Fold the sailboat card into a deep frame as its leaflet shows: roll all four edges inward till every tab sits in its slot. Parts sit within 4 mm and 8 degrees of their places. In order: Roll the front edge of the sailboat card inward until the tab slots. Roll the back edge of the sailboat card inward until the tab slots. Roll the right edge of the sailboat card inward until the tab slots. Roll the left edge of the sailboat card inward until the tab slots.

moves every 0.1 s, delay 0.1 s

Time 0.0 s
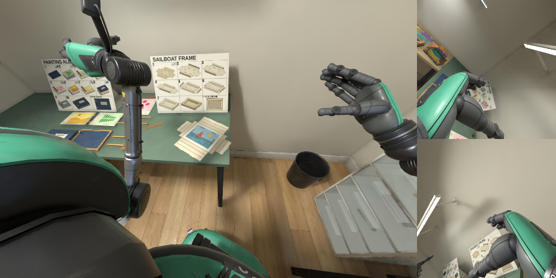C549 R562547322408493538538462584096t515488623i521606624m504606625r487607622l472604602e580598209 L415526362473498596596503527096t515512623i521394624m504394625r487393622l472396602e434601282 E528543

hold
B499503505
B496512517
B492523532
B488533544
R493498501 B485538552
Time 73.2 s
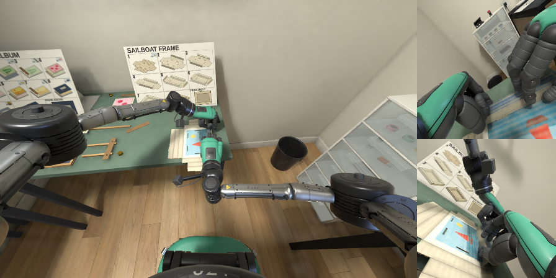C551 R495617337500573568500432573015t515532624i521562625m504562625r487562621l472564609e579582273 L503617361532595504406532487000t521456580i517452625m506456574r490460566l477461559e420552294 E501541

hold
R501499500
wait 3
R499500499500502500500 L497500499
R499500499500503500500 L494500499
R502499501500501500500 L492500502500499500500
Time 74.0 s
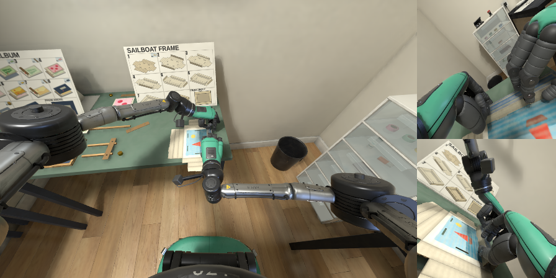C551 R495617337500573568501432573015t515532624i521562625m504562625r487562621l472564609e578582273 L502617361532595504406532487000t521456580i517452625m506456574r490460566l477461559e419552294 E501541

R506499504500498500500 L491499506500497500500
R509500507500497500500 L488499509500496500500
R510500509500496500500 L484499510501496500500
R510500512500494500500 L478500510500495500500
R509499515500493500500 L474500509500494500500
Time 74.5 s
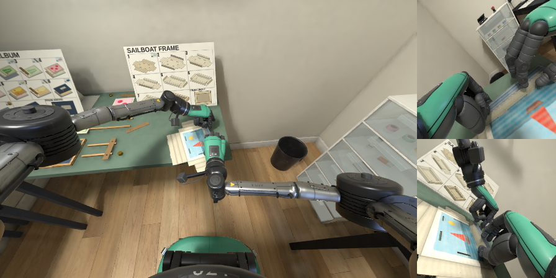C551 R499617339499573568499432573015t515532624i521562625m504562625r487562621l472564609e582581272 L496617364532595506407532482000t521456580i517452625m506456574r490460566l477461559e417552293 E501541

R506499518500493500500e511487504 L469500505500493500500
R504500520500493500500e508487506 L467500500500492500500
R500500519500493500500 L467499494500493500500
R497500517500493500500 L470499490500494500500
R495499514500494500500 L475499488500494500500
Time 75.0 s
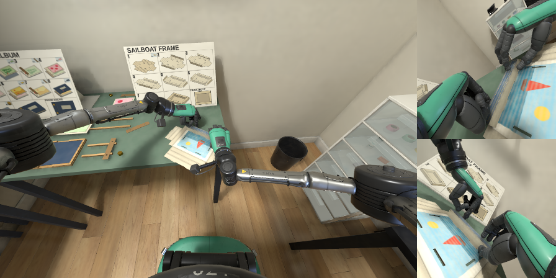C551 R501617349490573567489432573015t515532624i521562625m504562625r487562621l472564609e587575274 L480617366530595510410532470000t521456580i517452625m506456574r490460566l477461559e405550288 E501541

R494500511500495500500 L480500487500495500500
R494499509500496500500 L485500488500496500500
R495499507500497500500 L489500490
L494500494500499500500
hold
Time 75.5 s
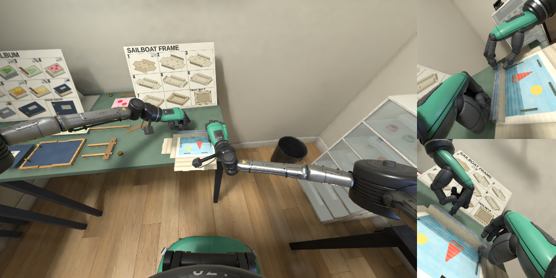C551 R498617355484574566483432572015t515532624i521562625m504562625r487562621l472564609e586573276 L470617360529595513413532463000t521456580i517452625m506456574r490460566l477461559e394548281 E501541

hold
R500500500
R499499498 L500498500
R495498491500498500500 L497493500499501499500
R492496483501497500500 L494487501499502499500
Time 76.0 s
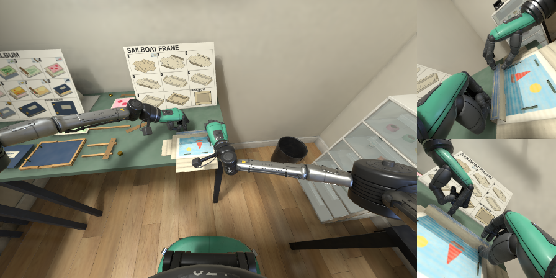C551 R497616355484574566483432571015t515532624i521562625m504562625r487562621l472564609e586573276 L469617360530595513413532463000t521456580i517452625m506456574r490460566l477461559e394548281 E501541

R493495475501499500500e503501497 L494486501499503500500
R495495468e504502495 L497489500499503500500
R497496462500502501500e504506492 L500494494498503499500
R499497458501504501500e503510489 L504497488497503499500
R500497456501505500500e501512489 L507498480497503499500
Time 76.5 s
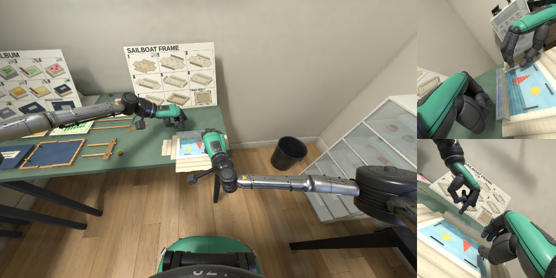C551 R494615338483573567483431571015t515532624i521562625m504562625r487562621l472564609e588575273 L468612358531595509412533466000t521456580i517452625m506456574r490460566l477461559e393546280 E501541

R500497456501505500500e499513489 L509499475497503499500
R498498459502504500500e496514490 L509500475497503499500
R496499463502504500500e492514491 L507499479497503498500
R494502468502504500500e488515492 L506502483498502495500
R492505471502504500500e485516493 L504506487500501491500
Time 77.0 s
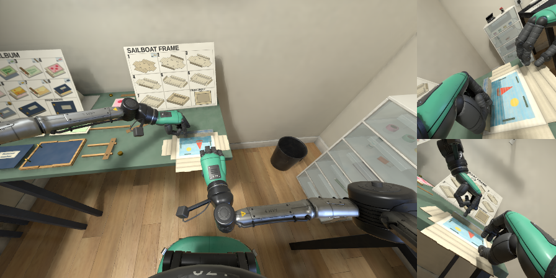C551 R493614317489571570489429570015t515532624i521562625m504562625r487562621l472564609e587582268 L472611346534594502411533469000t521456580i517452625m506456574r490460566l477461559e389545277 E501541

R493508477502504500500 L502510490503501486500
R494509483502504500500t500496500i500503500m500503500r500503500l500503500 L500511492504501483500
R496511491502503500500t500495500i500504500m500504500r500504500l500504500 L499508495503500489500
R497511498r500504500 L500503499501499496500
R499512502501501501500 L501500500
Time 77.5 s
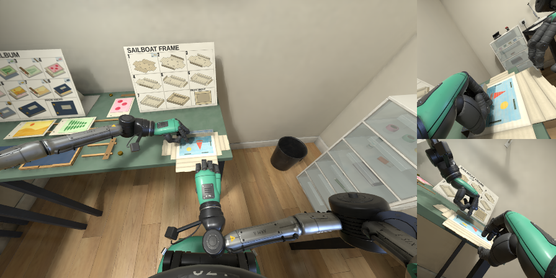C551 R491618308493568573493426567022t515528624i521565625m504565625r487566621l472568609e580589264 L473615342553585506419552472000t521456580i517452625m506456574r490460566l477461559e387555271 E501541

R499512503
R498508502
hold
hold
hold
R500500509501500499500 L500504501
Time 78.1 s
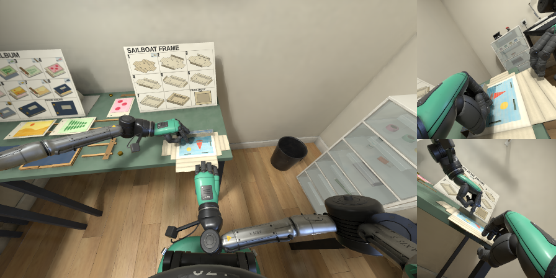C551 R490623309493567574494426567024t515527624i521566625m504566625r487567622l472568609e578591263 L473615342553585506420552472000t521456580i517452625m506456574r490460566l477461559e387556271 E501541

R499501517e498496508 L500509502500500499500
R499501516e498495508 L500510502
R499500511t500502500i500497500m500498500r500497500l500496500 L500510501
Rt500504500i500495500m500495500r500495500l500494500 L500508500
R500500499501500500500i500495500r500495500l501494500 L500508499
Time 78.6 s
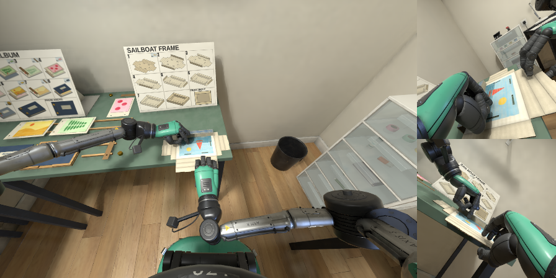C551 R489623315493567574494425566023t515527624i521565625m504566625r487566622l472568609e577589265 L473619343554584506420553472000t521456580i517452625m506456574r490460566l477461559e388558271 E501541

R501500497t500504500i500495500m500495500r500495500l501494500 L500509499i500501500
R501500498501500500500t500503500i500495500m500495500r500495500l500494500 L500512499
R500500499t500503500i500494500m500495500r500495500l500494500
R500500499t500503500i500494500m500495500r500495500l500494500
R500500499t500504500i500494500m500495500r500495500
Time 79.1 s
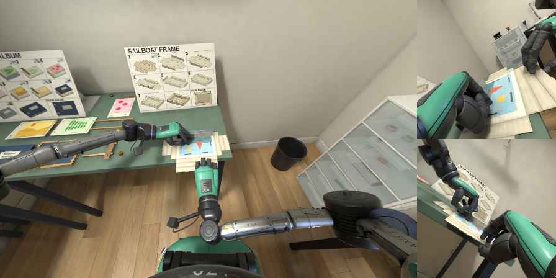C550 R490623315493565575494424565009t515533624i521557626m504557625r487558622l472557610e577589266 L473621344555583507421554472000t521456580i517451625m506456574r490460566l477461559e389560272 E501541

Rt500499500i500497499m500495500r500495500 Li500502499
R500499500501500500500t500505499i500495498m500498499r500494500l500497500
R500497500502500500500t502517494i499491496m500496497
R500495500503500501500t503529488i499487494m500494496 Li500502500
R500493501504500501500t503528487i499485493m501494496r501495497
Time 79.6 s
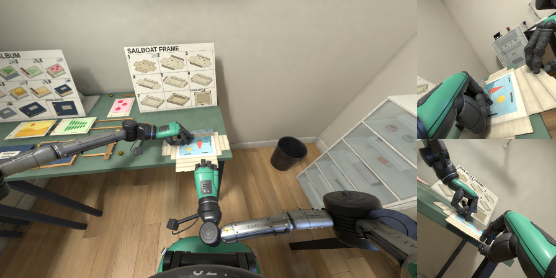C550 R489622314493564576494423564002t515536624i521552625m504553625r487551622l472552610e577590266 L473620344555583507421554472000t521456580i517452624m506456574r490460566l477461559e389560272 E501541

Ri498484493m501493497r502492496l500498500 Li500501500
hold
R500499500t502526488r501494497 Li501503499
Rm500496498
Rt502527487i492486493
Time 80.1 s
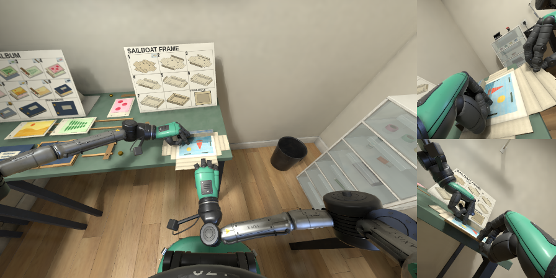C550 R490620314493561579494421561000t516538623i527549625m505551624r488550621l472549610e577589266 L473620344555583507421554472000t521456580i517452625m506456574r490460566l477461559e389559272 E501541

R499498501496500500500 Li500502499
R500496503488500499500
R500494506481500498500 Li500501500
R500493507477500497500e504492508
R500493508475500497500e502491511 Li500501500
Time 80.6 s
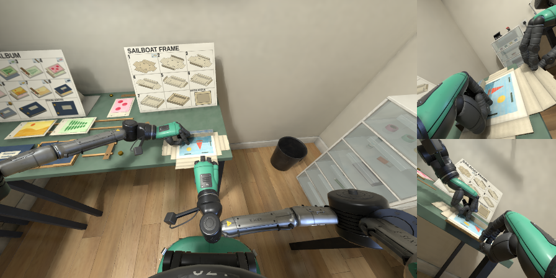C550 R489619315494575565493434575000t515538623i523550625m505551624r487550622l472549610e579588266 L473620344555583507421554472000t521456580i517452625m506456574r490460566l477461559e389560272 E501541

R500495508473500497500e500491511 Li500503499
R500496509471500497500e496492511
R500497511468500497500t504527488r501494497e492492513
R500499512466500497500e487492515
R500500512465501496500e482492517 Li500504498
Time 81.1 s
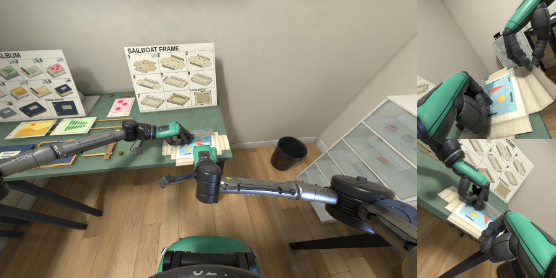C550 R489617317499598518491482598000t515538623i523550625m505551624r487550621l472549610e578584272 L473620344555583507421554472000t521456580i517451625m506456574r490460566l477461559e389560272 E501541

R500501512464501496500e477492517 Li501505498
R500503512464500496500
R500504511464500496500 Li501507497
R500506510465500496500e470487518
R500506508469500497500e475480520 Li501507497
